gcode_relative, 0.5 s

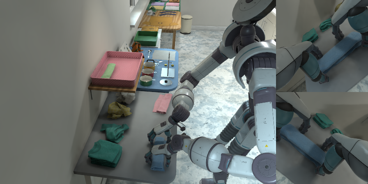R 492 185 770, 2 -1 -100, 98 18 2, 83, tips 21 7 153, 30 110 155, 6 110 154. L 488 348 766, 2 1 -100, -99 17 -2, 83, tips 21 -6 154, 30 -109 155, 5 -110 154. Base. Camera 456 1285 1892, 13 -82 -56, -99 -15 -1

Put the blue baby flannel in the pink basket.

T1 G91 G1 X0.2 Y-0.5 Z-3.5 A0.0 B0.0 C0.0 S74.5
T1 M100 (thumb) 0.0 5.8 0.0
T1 M100 (index) 0.0 -4.2 0.0
T1 M100 (middle) -0.1 -5.7 0.0
T2 G91 G1 X0.2 Y0.2 Z-3.5 A0.0 B0.0 C0.0 S76.5
T2 M100 (thumb) 0.0 -3.9 0.0
T2 M100 (index) 0.1 4.2 0.0
T2 M100 (middle) -0.1 5.7 0.0
